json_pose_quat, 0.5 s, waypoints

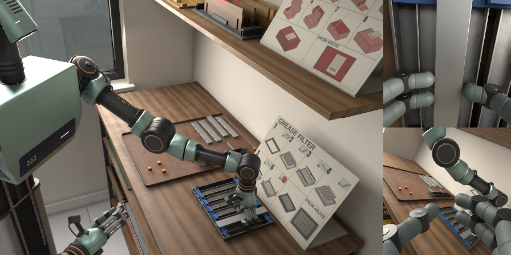R 356 -43 254, 6 100 -1, 84 -4 53, 18, tips 0 -18 146, 12 17 147, -12 17 147. L 648 294 17, 1 0 -100, -71 70 -1, 28, tips 0 24 129, 12 -21 130, -12 -21 130. Base. Camera 787 -629 974, -30 79 -53, 93 36 2
{"right": {"position": [0.356, -0.043, 0.254], "rotation": [0.320, -0.362, -0.612, -0.625], "gripper": 0.018, "thumb": [0.000, -0.018, 0.146], "index": [0.012, 0.017, 0.147], "middle": [-0.012, 0.017, 0.147]}, "left": {"position": [0.648, 0.294, 0.017], "rotation": [0.002, -0.388, 0.922, -0.004], "gripper": 0.028, "thumb": [0.000, 0.024, 0.129], "index": [0.012, -0.021, 0.130], "middle": [-0.012, -0.021, 0.130]}, "base": [0.000, 0.000, 0.000]}

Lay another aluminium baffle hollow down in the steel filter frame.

{"right": {"rotation": [0.320, -0.362, -0.613, -0.625], "thumb": [0.000, -0.017, 0.146]}, "left": {"position": [0.648, 0.294, 0.019], "gripper": 0.033, "thumb": [0.000, 0.025, 0.129], "index": [0.012, -0.025, 0.130], "middle": [-0.012, -0.024, 0.130]}}
